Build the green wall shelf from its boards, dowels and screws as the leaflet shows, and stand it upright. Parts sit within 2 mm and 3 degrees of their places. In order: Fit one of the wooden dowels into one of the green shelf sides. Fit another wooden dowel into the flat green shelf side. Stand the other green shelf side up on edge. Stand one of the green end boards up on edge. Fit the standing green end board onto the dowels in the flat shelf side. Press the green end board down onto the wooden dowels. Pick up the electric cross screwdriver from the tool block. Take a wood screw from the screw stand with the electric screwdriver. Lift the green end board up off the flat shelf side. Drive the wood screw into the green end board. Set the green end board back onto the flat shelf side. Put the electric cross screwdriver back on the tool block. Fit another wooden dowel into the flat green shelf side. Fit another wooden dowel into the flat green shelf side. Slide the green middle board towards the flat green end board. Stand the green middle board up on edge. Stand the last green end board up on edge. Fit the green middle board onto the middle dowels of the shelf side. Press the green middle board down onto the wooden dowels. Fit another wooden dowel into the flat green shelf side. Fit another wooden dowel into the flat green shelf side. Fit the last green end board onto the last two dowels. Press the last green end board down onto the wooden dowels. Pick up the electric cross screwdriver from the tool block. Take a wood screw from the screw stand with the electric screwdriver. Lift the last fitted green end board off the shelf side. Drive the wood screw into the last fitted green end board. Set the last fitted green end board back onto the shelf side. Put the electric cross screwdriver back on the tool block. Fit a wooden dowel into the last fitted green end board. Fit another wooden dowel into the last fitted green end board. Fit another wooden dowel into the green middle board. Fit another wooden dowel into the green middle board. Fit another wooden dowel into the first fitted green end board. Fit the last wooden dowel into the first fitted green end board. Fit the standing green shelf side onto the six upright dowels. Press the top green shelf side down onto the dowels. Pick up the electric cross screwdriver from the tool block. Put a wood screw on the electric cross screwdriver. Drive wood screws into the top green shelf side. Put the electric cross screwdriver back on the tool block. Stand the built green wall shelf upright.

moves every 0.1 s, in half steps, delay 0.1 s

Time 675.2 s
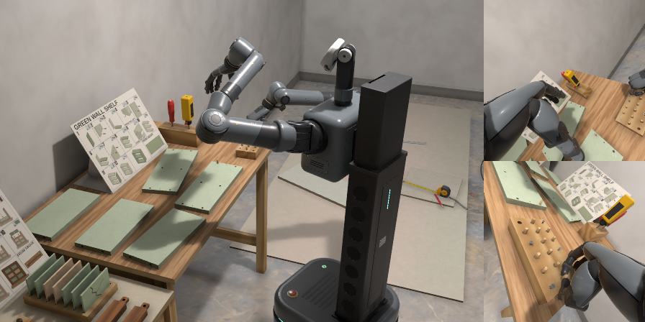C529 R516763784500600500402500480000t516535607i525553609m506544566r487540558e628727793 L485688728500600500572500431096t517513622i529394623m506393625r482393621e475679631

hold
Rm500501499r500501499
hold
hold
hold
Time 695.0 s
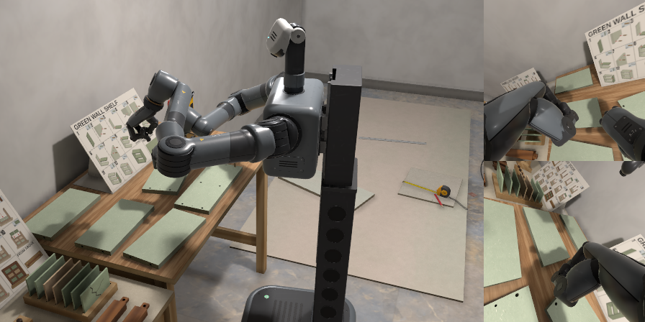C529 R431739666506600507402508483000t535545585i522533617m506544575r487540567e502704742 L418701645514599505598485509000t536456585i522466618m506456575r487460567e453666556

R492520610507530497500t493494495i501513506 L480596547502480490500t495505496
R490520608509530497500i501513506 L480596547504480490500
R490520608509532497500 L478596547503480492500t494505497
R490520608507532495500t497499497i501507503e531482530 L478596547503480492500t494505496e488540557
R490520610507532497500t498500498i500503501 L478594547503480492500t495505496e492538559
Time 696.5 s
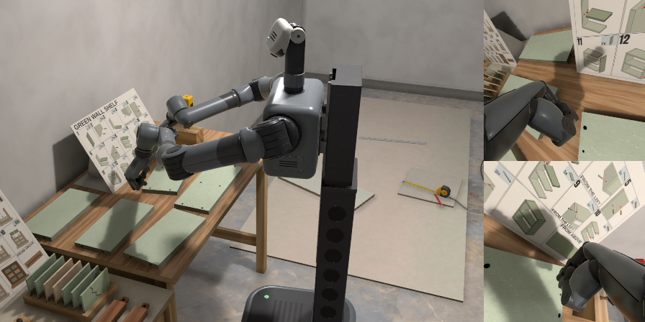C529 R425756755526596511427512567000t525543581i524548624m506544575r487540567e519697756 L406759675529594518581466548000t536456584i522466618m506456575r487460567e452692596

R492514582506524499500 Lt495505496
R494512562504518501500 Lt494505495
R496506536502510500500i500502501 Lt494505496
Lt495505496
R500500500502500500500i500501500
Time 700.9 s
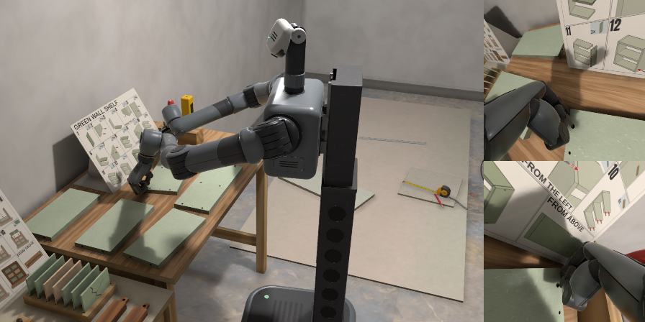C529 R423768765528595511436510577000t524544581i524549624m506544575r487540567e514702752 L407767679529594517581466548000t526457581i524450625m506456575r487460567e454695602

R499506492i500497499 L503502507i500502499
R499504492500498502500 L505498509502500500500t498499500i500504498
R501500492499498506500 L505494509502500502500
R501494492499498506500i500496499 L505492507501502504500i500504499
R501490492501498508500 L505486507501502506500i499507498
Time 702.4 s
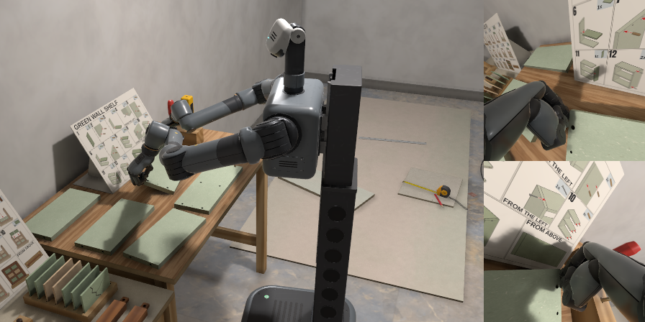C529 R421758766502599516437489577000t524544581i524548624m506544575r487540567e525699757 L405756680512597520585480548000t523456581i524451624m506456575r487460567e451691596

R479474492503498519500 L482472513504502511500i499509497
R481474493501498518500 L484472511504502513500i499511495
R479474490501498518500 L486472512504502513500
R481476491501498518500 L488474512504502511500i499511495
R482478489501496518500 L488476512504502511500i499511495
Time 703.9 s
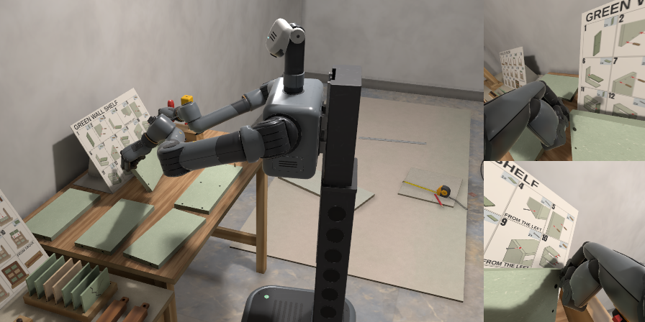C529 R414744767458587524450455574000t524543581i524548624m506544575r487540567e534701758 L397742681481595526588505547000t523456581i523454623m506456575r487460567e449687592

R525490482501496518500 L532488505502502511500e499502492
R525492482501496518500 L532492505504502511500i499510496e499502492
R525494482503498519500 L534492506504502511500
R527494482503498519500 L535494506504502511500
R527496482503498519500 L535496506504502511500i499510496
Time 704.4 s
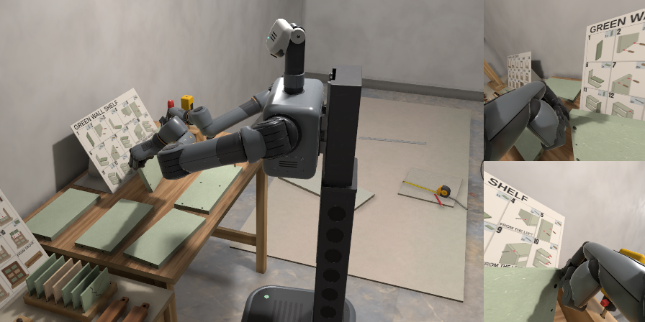C529 R421742766444578527458445573000t524543581i524548624m506544575r487540567e543701759 L404740680471591528587513548000t523456581i524452624m506456575r487460567e449688588

R527500482501496518500 L535498506502504511500
R525500482501496516500e526498500 L535500506502504511500
R525502482502496512500e522496502 L535502506503502509500
R525502482501498508500e520496501 L533502508501502504500
R523502482 L531502507
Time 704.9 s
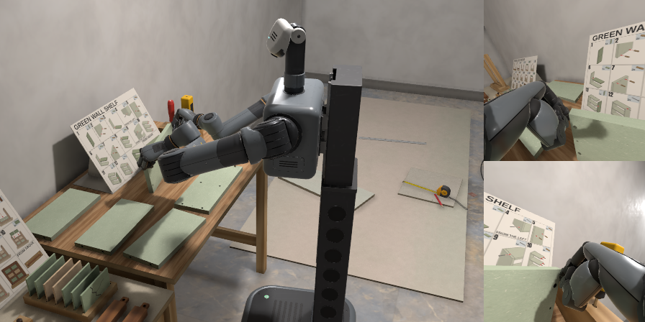C529 R428742764435570528465439571000t524543581i524548624m506544575r487540567e551700759 L412739678463588529585519548000t523456581i524452624m506456575r487460567e450690587

R515500484 L523502508i499511495
hold
hold
R500502490500496502500i500494497 L507502507502504500500
R503502492499496504500 L510504504502504502500
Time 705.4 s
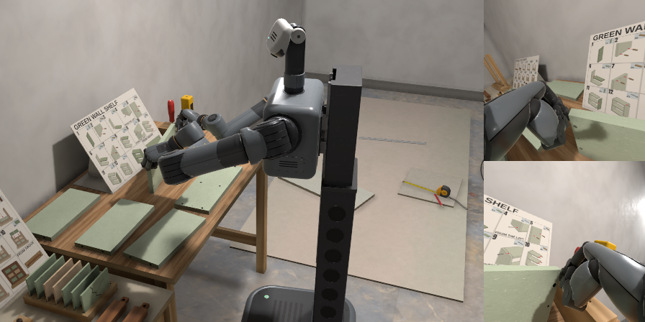C529 R431742764434569528466439571000t524543581i524548624m506544575r487540567e553700759 L414740678463588530586520548000t523456581i523453624m506456575r487460567e450691586

R504502499i500495497 L508504499502502502500
R501500504 L503502494i499510495
R500498510i500496498 L500498488i499508496e498490488
R501494516502500500500 L499492484i500505498
R504486523i500499500 L496486477i500499501
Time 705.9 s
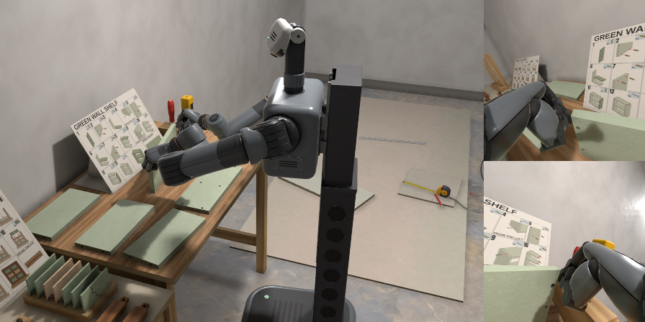C529 R431742766433569527466438571000t524543581i523546623m506544575r487540567e554698760 L414739675462588531586520547000t523456581i523460621m506456575r487460567e450689583

R506482525i500501500 L496484473i500495502
R503488517 L497488481i500497501
Li500498501
Ri500501501 Li500498501
Li500499500
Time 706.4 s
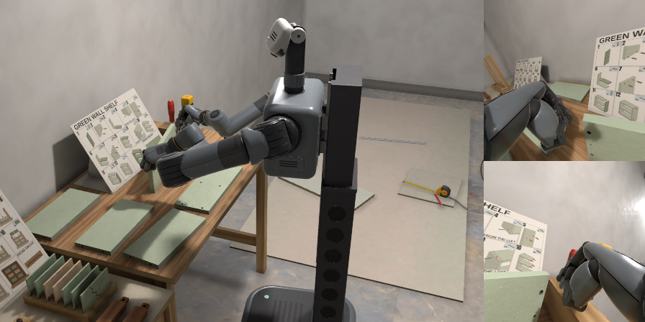C529 R432739770433569528466438570000t524543581i523547624m506544575r487540567e555695761 L414737671463588531586520547000t523456581i523453624m506456575r487460567e450688579

hold
hold
Ri500499500 L498498498i500501500
L493496493498500498500i500502499
Ri500499500 L482494485495500493500i500501500e502504486
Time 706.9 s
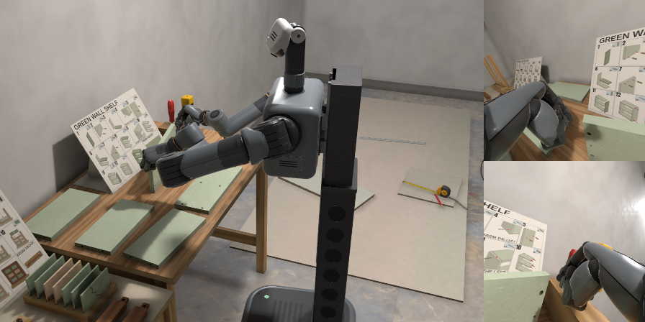C529 R432739770433569528466438570000t524544581i524548624m506544575r487540567e555695761 L413737671463588530586520547000t523456581i523453624m506456575r487460567e450688578

L472488473492500488500i500501500e506510479
L462486459491500484500i500499501e509514469
L452480445489502482500e511512459
L447478430487504480500e514512456
L442472413488506478500e519514446
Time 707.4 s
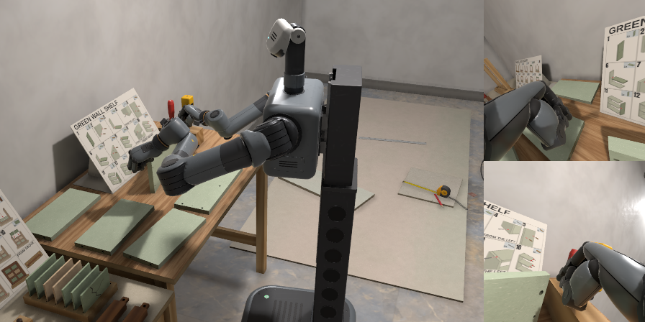C529 R432739770433569528466438571000t524544581i524548624m506544575r487540567e555695761 L402732659477595522589512544000t523456581i523453624m506456575r487460567e452691569

L440466399490508476500e524514441
L441462382490512476500e529512438
L443458369490516478500e531508436
L449456359491518482500e535506435
L458450353492520487500e540502434
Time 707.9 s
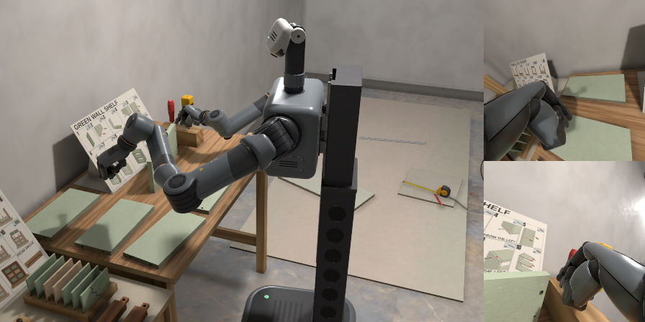C529 R432740770433569528466438570000t524544581i524548624m506544575r487540567e555695761 L386722627499599514595497532000t523456581i523453624m506456575r487460567e460694552

R502498500 L468446351493524491500e541498438
L476442352493524495500e542496442
L485442360492524499500e539492448
R500500500 L493442371492524501500e536488453
L501444389491522503500e535490461
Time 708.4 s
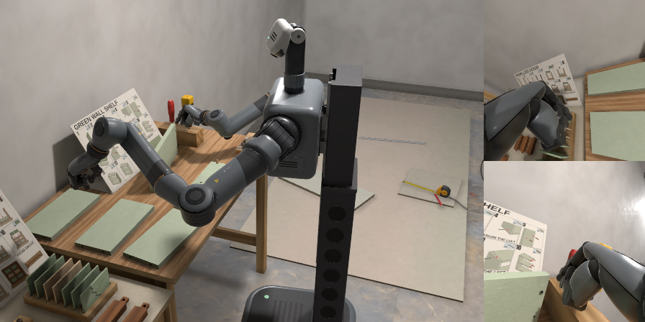C529 R432739770433569528466438570000t524544581i524548624m506544575r487540567e555695761 L380707588505600507599495511000t523456581i523453624m506456575r487460567e470692537

L504448403491518505500e530488469
L505456422491516507500e525488474
L506466442493512505500e519492481
L504476462495508503500
L503488482
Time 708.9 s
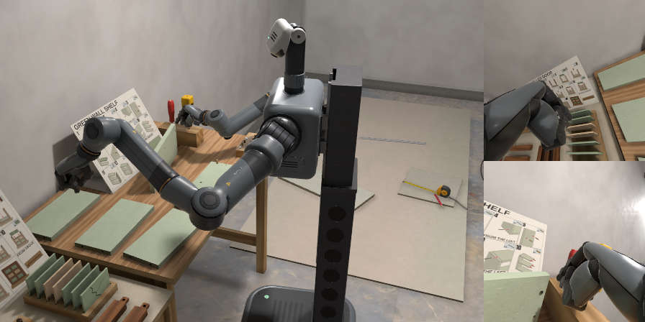C529 R432739770433568528466438570000t524544581i524548624m506544575r487540567e555695761 L380696569500600501600500497000t523456581i523453624m506456575r487460567e476690530

L501496496
hold
hold
L500500500
R499492496498500498500 L500506502500498500500
R494474485497500493500 L495520507504492503500
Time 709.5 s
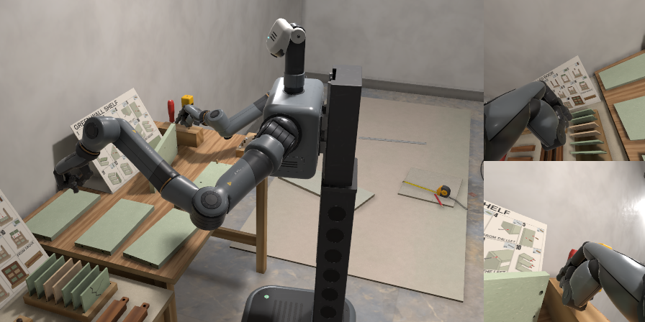C529 R432739770433569528466438571000t524544581i524548624m506544575r487540567e555695761 L380696568500600500600500497000t523456581i523453624m506456575r487460567e476690530

R489454472494498489500e488470510 L490536512508484503500
R484440461491498484500e482460513 L487550516511476506500
R478438448491498482500e472466511 L485562520513472506500
R475452435489496480500 L482566523515470509500
R470474426488496478500 L482570525515468509500
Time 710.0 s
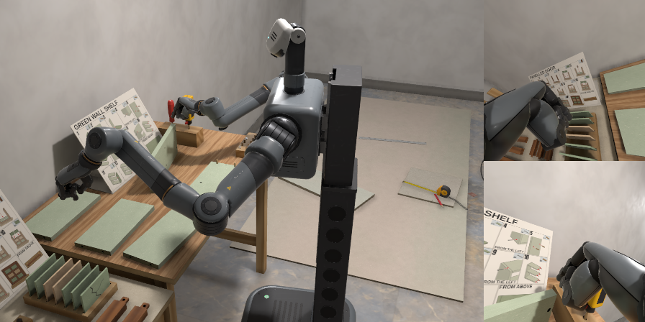C529 R428726760441578521457448574000t524544581i524548624m506544575r487540567e549688763 L377708573495599509599503517000t523456581i523453624m506456575r487460567e477698533

R466498415488498478500 L482570525515466509500
R463512409490498478500 L481570527515468509500
R461516404490496478500e415542474 L481570527515468509500
R461516404488496478500e412534467 L483570526515468509500
R461516406488496478500e412534459 L483570526515468509500
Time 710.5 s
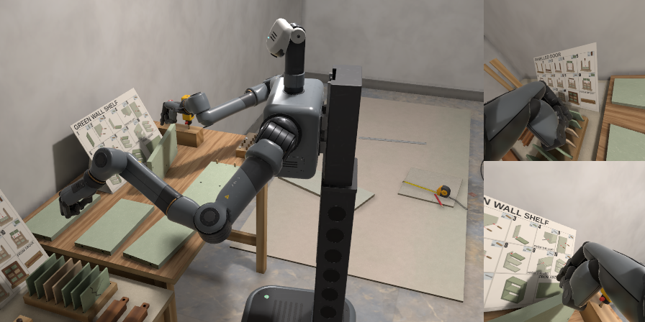C529 R418727735458590510446467577000t524544581i524548624m506544575r487540567e528699758 L371727580484597521588505547000t523456581i523453624m506456575r487460567e478710541

R463518407488496478500e415530453 L484570526515468509500
R461518406487496480500e416524447 L483570526515468509500
R461518406489496480500e418516444 L483570526515468509500
R461518406490496478500e421512438 L483570526515468509500
R461518406488498478500e424508432 L483568526515468509500
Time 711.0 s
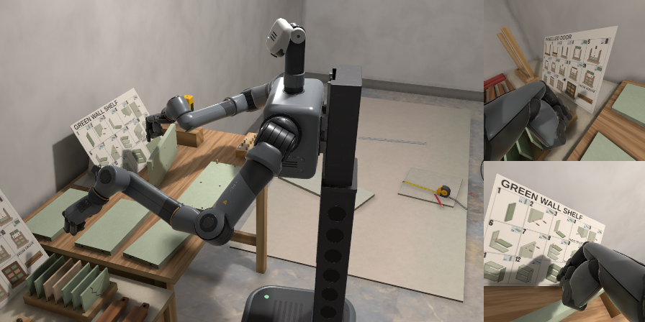C529 R408733710477597498438487578000t524544581i524548624m506544575r487540567e504705743 L366745587470591527570501571000t523456581i523453624m506456575r487460567e478720552

R463518405487498480500e429502429 L483564526513470508500
R463520407487496480500 L486554522511474506500
R462524410487496480500 L491540517509480506500
R467536419489496480500 L494526511505488505500
R471552430489496480500 L497512504502494502500
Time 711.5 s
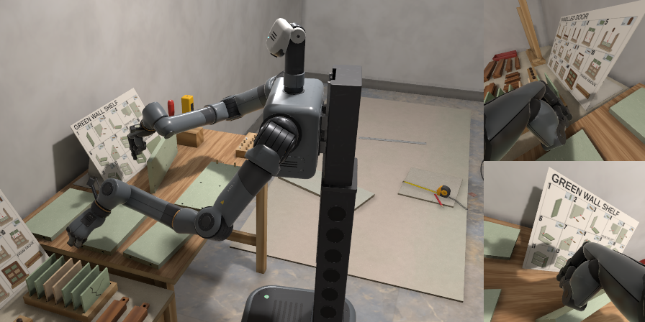C529 R398739684497599486436509576000t524544581i524548624m506544575r487540567e487705723 L363760593459586529551496586000t523456581i523453624m506456575r487460567e477725563

R475564441487496480500
R479572454489498482500
R483568467490498486500
R488556476492498488500
R492536485495498493500
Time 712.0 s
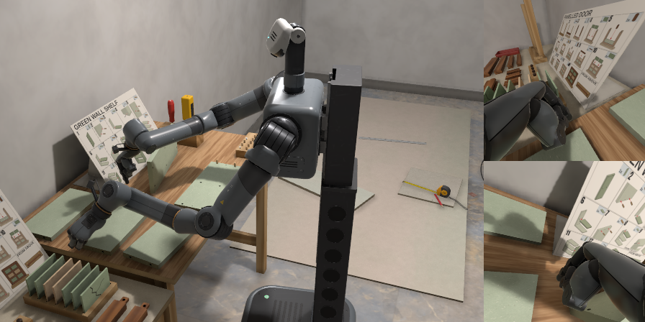C529 R392756671515596476437528572000t524544581i524548624m506544575r487540567e481705708 L362761593458586529550496587000t523456581i523453624m506456575r487460567e477725563

R497516493
hold
R500500502
hold
R502506498e499498504 L502506502
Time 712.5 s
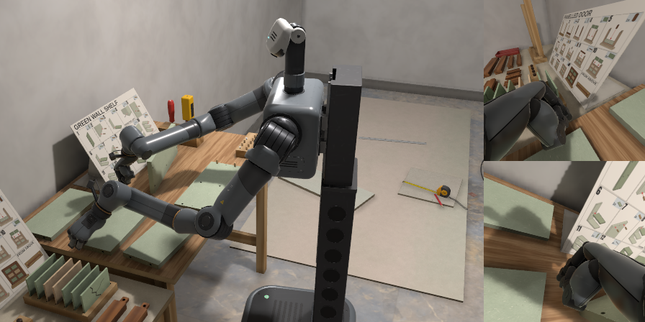C529 R392760669517595475437530571000t524544581i524548624m506544575r487540567e481705706 L362760593458586529550496586000t523456581i523453624m506456575r487460567e477725563

R504520490 L507520507
R504528489500498500500 L509530510500498500500
R504530490 L505532507
R503524494 L503526505
R501522496 L505516507
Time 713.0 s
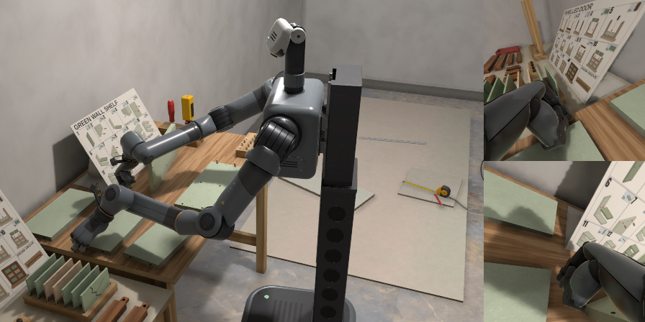C529 R393765667518595475436530571000t524544581i524548624m506544575r487540567e481707705 L363767595458586528549496587000t523456581i523453624m506456575r487460567e478726565

R499516496 L504506513
R497508491 L506504515
R496504489 L504502513
R494502487
R496502489
